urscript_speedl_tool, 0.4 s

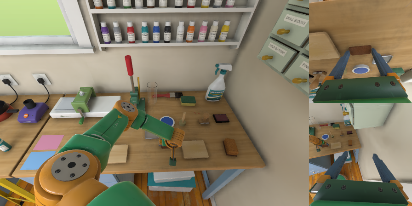R 375 201 -59, 26 64 73, 95 -3 -31, 80. L 68 623 342, -3 92 39, -100 -2 -4, 69. Camera 638, 0 70 72, 100 0 0

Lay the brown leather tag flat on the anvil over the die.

speedl(in_tool([0.000, 0.001, 0.001, 0.00, 0.00, 0.00]), a=5) # right
rq_move(0) # right
speedl(in_tool([-0.029, 0.021, -0.025, 0.00, 0.00, 0.00]), a=5) # left
rq_move(50) # left
